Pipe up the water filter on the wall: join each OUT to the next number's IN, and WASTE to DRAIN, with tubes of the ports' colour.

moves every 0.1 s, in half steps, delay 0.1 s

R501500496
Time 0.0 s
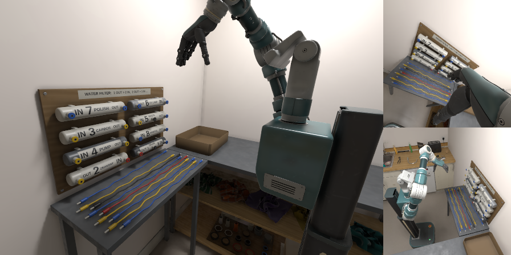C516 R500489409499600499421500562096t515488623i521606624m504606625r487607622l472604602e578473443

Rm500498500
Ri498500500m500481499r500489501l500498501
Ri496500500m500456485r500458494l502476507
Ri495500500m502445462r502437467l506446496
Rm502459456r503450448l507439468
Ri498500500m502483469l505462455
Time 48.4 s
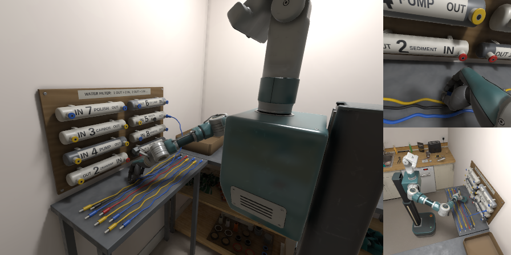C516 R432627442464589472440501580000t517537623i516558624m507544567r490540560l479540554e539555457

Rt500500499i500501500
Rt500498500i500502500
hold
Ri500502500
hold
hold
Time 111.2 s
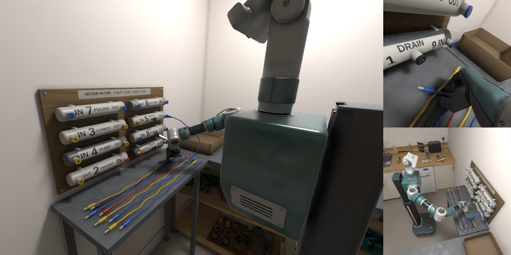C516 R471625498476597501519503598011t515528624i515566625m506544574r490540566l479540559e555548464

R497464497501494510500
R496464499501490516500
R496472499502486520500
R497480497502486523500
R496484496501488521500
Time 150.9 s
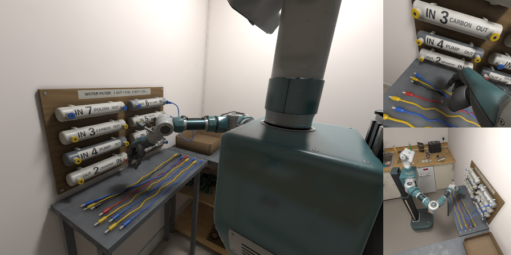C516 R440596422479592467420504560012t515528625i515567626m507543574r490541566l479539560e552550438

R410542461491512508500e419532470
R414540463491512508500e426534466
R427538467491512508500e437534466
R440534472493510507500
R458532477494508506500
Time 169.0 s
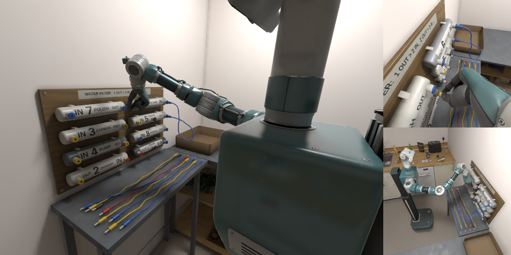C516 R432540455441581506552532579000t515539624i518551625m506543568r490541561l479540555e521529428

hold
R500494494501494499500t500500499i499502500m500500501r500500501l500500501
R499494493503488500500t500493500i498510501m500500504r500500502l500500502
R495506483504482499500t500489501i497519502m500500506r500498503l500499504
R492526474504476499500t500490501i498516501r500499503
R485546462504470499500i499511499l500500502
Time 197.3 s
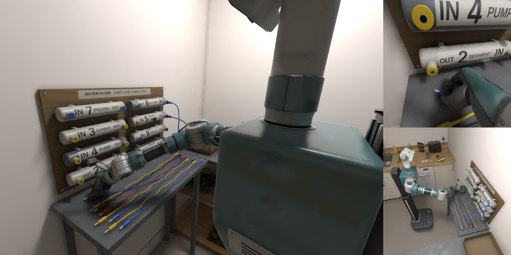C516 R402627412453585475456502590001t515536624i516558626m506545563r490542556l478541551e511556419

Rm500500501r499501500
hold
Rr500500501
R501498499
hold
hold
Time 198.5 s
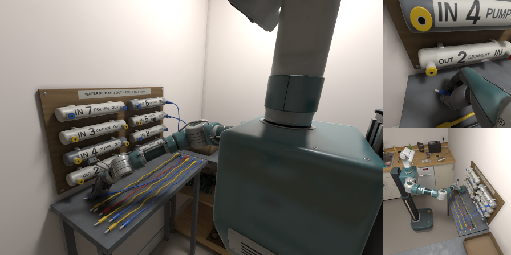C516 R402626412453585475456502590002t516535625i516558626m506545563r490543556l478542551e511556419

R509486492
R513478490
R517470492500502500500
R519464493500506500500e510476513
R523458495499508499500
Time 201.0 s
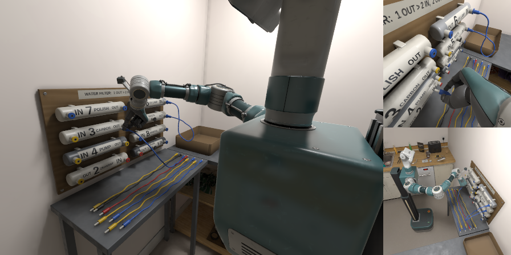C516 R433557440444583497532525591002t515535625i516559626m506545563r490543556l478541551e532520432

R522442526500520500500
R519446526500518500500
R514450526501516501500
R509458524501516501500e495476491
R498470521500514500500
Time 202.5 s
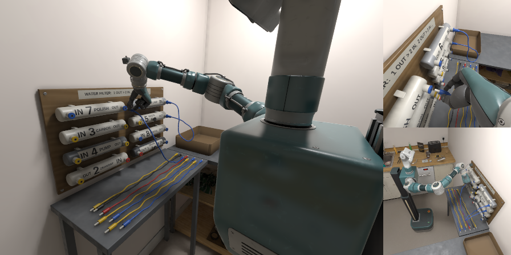C516 R435539454444582510553526581002t515535625i516559626m506545563r490543556l478541551e528512428

hold
hold
R497496497
R493496498
R492496497
R494498497t503510497i502489496
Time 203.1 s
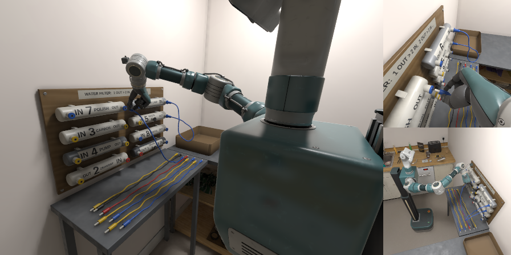C516 R434539454444582510553526581002t515535625i516559626m506545563r490543556l478541551e527512428

hold
hold
hold
R499498496
hold
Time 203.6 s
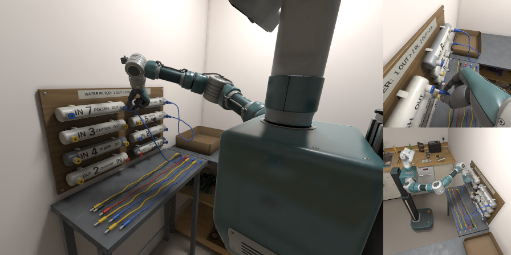C516 R433539454444582510553526581002t516535625i516558626m506545563r490543556l478541551e527512427

R497500497
R496500499
hold
R497498497
R499496499
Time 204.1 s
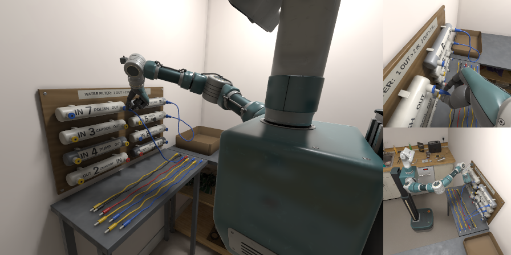C516 R432539454444582510553526581002t516535625i516558626m506545563r490543556l478541551e526512427

R500494500
R501492499
R501492499
hold
hold
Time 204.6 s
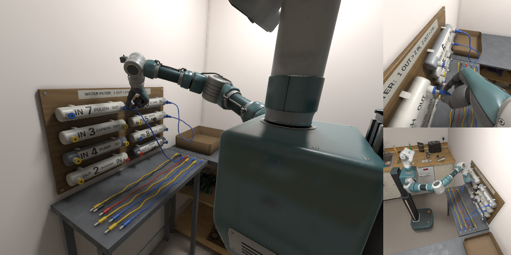C516 R432538455444582510553526581002t516535625i516558626m506545563r490543556l478541551e526512426

hold
hold
R500498497i501490497
R499496499t502510497i501491497
R497496500t502509497
R496496499
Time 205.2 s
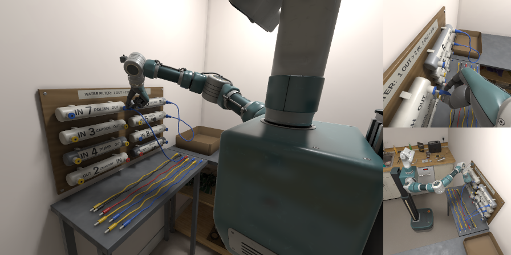C516 R432538455444582510553526581002t515535625i516559626m506545563r490543556l478541551e525511426

Rm500500501
R496498499t503510497i501490497
R496500499t503511496i502488496
Rt504513496i502486495
R494500497t504514495i503485494m500500499
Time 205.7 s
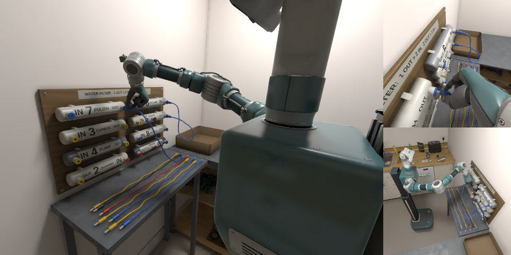C516 R431538456444582510553526580001t515536624i516559626m506545563r490543556l478541551e524511426

Rt504515495i503483494
R497500497t504516495
hold
hold
hold
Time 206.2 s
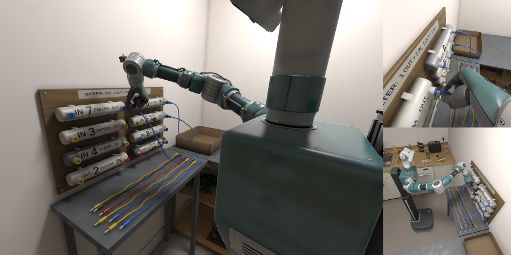C516 R431538456444582510553526580000t515537624i516559626m507545562r490543556l478541551e524511426

R497500494
hold
hold
hold
R496500496
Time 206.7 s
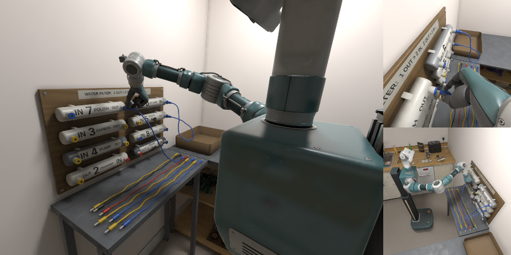C516 R431538455444582510553526580000t515537624i516559626m507545562r490543556l478541551e524512426

R496502496
hold
R497502497
R499500499t505515495
R496498499
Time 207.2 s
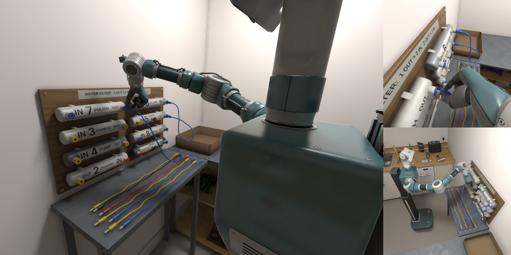C516 R431538455444582510553526580000t515537624i516559626m507545562r490543556l478541551e524512426

hold
hold
hold
hold
hold
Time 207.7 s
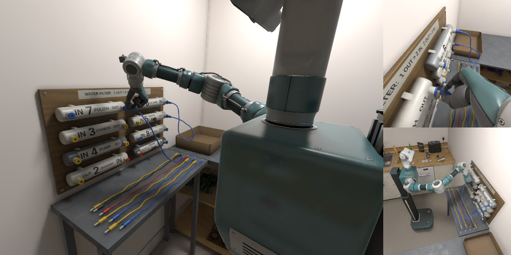C516 R431538456444582510553526580000t515537624i516559626m507545562r490543556l478541551e524512426

R497500494
R496498493
R497498494
R499496496
R499498496
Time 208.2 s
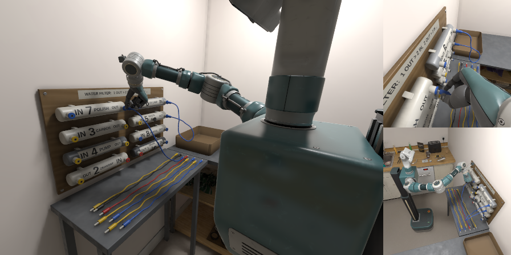C516 R430538455444582510553526580000t516537624i516559626m507545562r490543556l478541551e524512425

hold
R497500494
R499502496
hold
R499500499
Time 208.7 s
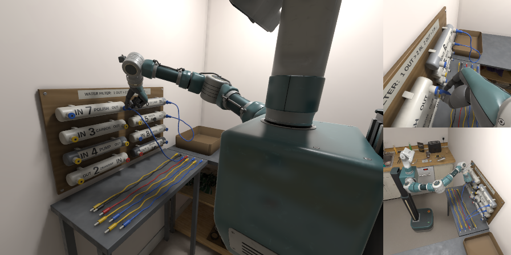C516 R430538455444582510553526580000t517537624i516559626m507545562r490543556l478541551e524512426

R499498499
R497498497
hold
hold
R500498494t502511496i502486495
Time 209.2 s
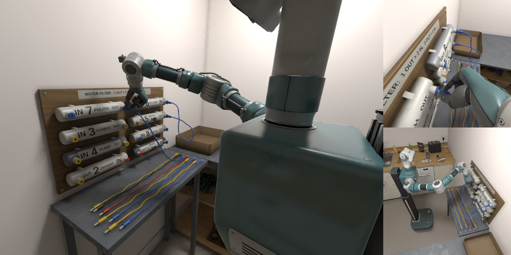C516 R430538455444582510553526580000t516537624i516559626m507545562r490543556l478541551e524512425

R503498494t501504499i501495499
R507500493t500499500i500501500
R512502489t500499500i500501500
R520506486t500498500i500502500
R523510486t500497500i500502500
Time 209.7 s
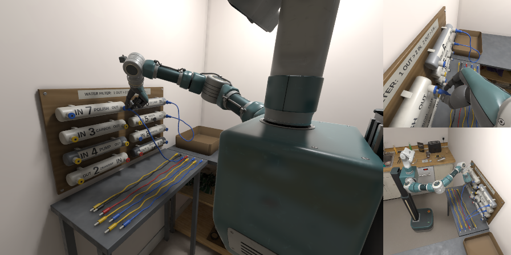C516 R432538454444582510553526581003t517535624i516561626m507545562r490543556l478541551e525512426

R516508490t500497500i500503500
R506502494t499497500i499502499m500500502r500498502l500499502
Rm500499507r500498506l500499503
Ri500500499m500499505r500500505l501497504
Rt499500500i500499500m500499507r500500503l501499505
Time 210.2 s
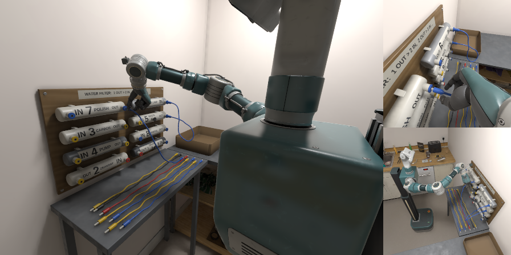C516 R434540453444582510553526581008t516531625i515564625m507544567r490541560l478540554e528513428

Rm500500505r500500502
Rt499505500i500496500m500500506r500499505l500500504
Ri501495500
Rt500505500i501495500
Rt500505500i500495500
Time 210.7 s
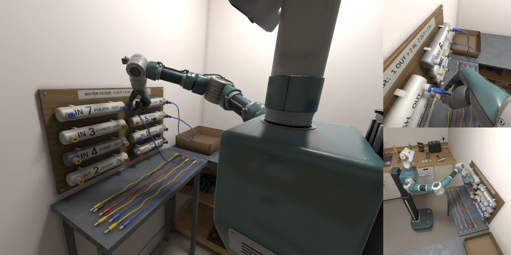C516 R434540453444582510553526581001t515535625i516559626m507544574r490540566l478539560e528513428

Rt500505500i500495500
Rt500505500i500494500
Rt501506498i501494498
R500500497t501511496i502489496m500500498r500500498l501500498
Rt501512496m500500497r500500497l501500497
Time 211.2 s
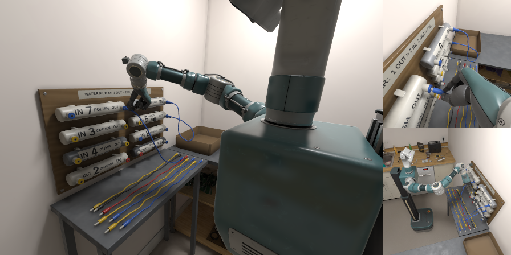C516 R435539453444582510553526581000t515538625i516556626m507544575r490540566l478539560e528513428

R497498497i502489497m500500497
R494496497m500500497r500500497l500500498
R492498500m500500497l500501498
Rr500501498
R492500500
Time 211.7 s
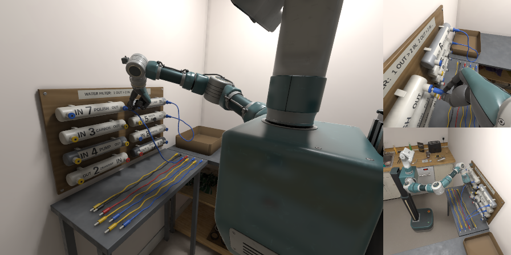C516 R434539453444582510553526581000t514538625i516556626m507544570r490540562l479540556e527513428

hold
Rt502511497r499500500l500500501
Rm500500501
Rr500500501
R489502500
R486502503
R483502503
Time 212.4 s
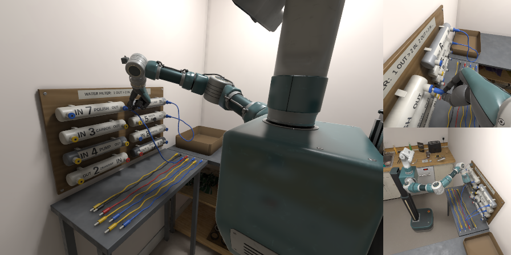C516 R434539453444582510553526580000t513539625i516556627m507544570r490541562l479540556e526513427

Re496496496
R486502503
hold
hold
R486500500
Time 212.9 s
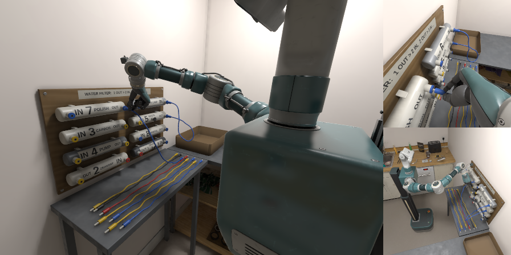C516 R433539454444582510554526580000t511539625i516557627m507544570r490541562l479540556e525512426

R483500497
hold
R482504498
hold
R482504501
R482504504
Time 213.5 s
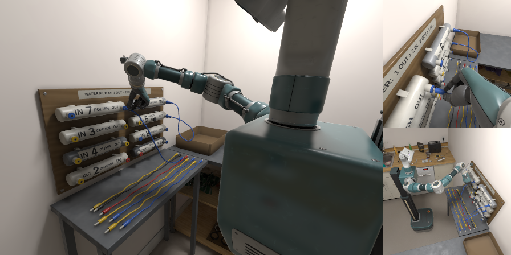C516 R433539453444583510554526580000t510540624i516558627m507544570r490541562l479540556e525512426

hold
hold
R482504501
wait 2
R482502498
R482500498
R479502498
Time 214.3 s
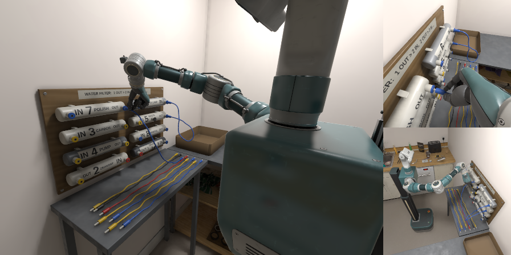C516 R433539454445583510554526580000t509541624i515559627m507544570r490541562l479540556e524512426

R477504500
hold
R477506502
R479506504
R479504504
